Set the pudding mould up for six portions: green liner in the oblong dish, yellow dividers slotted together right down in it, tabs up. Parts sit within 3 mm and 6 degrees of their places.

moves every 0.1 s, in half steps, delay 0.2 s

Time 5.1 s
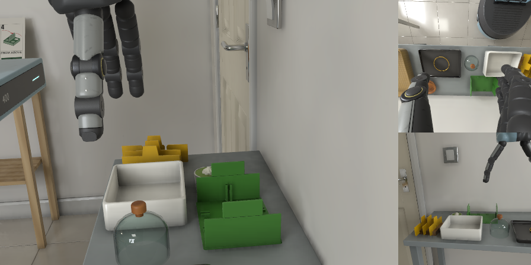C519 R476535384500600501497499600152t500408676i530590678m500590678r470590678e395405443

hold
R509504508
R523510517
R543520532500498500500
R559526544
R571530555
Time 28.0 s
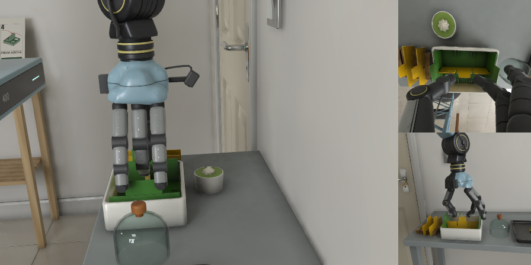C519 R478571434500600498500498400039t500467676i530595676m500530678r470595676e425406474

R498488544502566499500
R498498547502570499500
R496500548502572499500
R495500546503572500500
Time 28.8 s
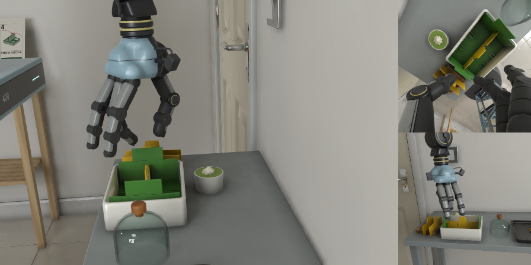C519 R477567453500600499417499444039t500467676i530595676m500530678r470595676e421403491

R498502544500568500500
R497504539501560502500
R498506531501548502500
R499512517502530499500
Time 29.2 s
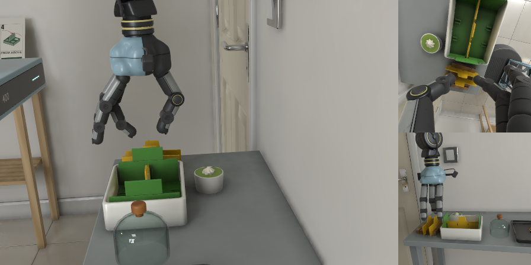C519 R476568463500600500401500490039t500467676i530595676m500530678r470595676e421403499

R501516510500512500500
R500512503500504500500
hold
hold
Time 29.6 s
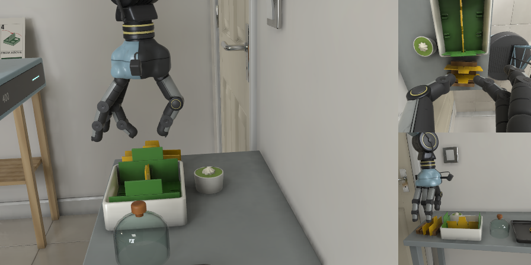C519 R476570465500600500400500504039t500467676i530595676m500530678r470595676e423404501

hold
hold
R502514499
R504528499
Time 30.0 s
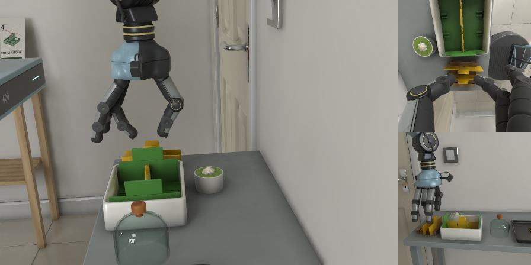C519 R476570465500600500400500504039t500467676i530595676m500530678r470595676e423404501

R504534499
R502530499
R497524500
R500520500
